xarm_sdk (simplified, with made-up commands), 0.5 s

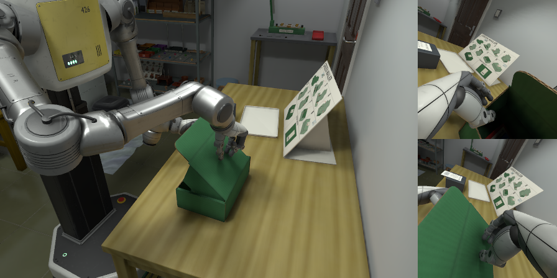R 612 20 906, -14 -1 -99, 32 95 -5, 22, tips 15 32 134, 25 70 135, 7 69 135, -11 44 71. L 538 122 862, 86 -30 -41, -32 -95 0, 20, tips 16 -33 134, 26 -69 136, 7 -68 135, -11 -44 70. Base. Camera 875 -633 1403, -37 76 -54, 90 44 0
right.set_servo_cartesian([612.4, 20.4, 905.8, -176.9, -7.6, 161.1])
right.set_gripper_position(178)
right.move_thumb(15.4, 31.6, 134.1)
right.move_index(25.5, 69.6, 135.3)
right.move_middle(7.3, 69.5, 135.0)
right.move_ring(-11.2, 43.7, 71.3)
left.set_servo_cartesian([538.4, 121.8, 861.9, 179.7, -65.8, -18.6])
left.set_gripper_position(162)
left.move_thumb(15.6, -32.6, 134.0)
left.move_index(25.8, -69.2, 135.8)
left.move_middle(6.7, -68.0, 134.7)
left.move_ring(-10.7, -43.6, 69.8)
base.move(0.0, 0.0, 0.0)

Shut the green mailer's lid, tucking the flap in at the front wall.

right.set_servo_cartesian([610.3, 20.0, 903.8, -177.0, -7.6, 161.1])
right.set_gripper_position(179)
right.move_thumb(15.2, 30.9, 134.1)
right.move_index(25.3, 69.4, 135.8)
right.move_middle(7.1, 69.9, 135.4)
right.move_ring(-11.2, 43.9, 70.8)
left.set_servo_cartesian([494.6, 161.5, 871.0, 183.3, -65.1, -22.9])
left.set_gripper_position(161)
left.move_thumb(15.5, -33.2, 134.0)
left.move_index(25.8, -69.1, 135.8)
left.move_middle(6.7, -67.7, 134.8)
left.move_ring(-10.7, -43.5, 71.5)
